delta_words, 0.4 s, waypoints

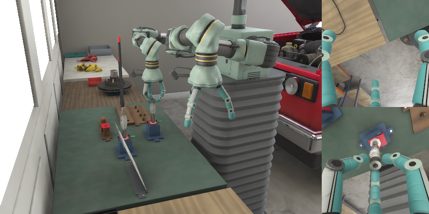R -40 429 1243, 0 100 0, 62 0 78, 30, tips 0 -23 146, 20 11 146, -20 11 146. L 125 314 773, 0 100 0, -36 0 93, 142, tips 0 82 147, 71 -41 147, -71 -41 147. Base. Camera 617, 0 35 94, 100 0 0

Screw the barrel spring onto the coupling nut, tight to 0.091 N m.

R down 1 cw 4 close 10t500506500i495497500m505497500 L right 0 B500500500
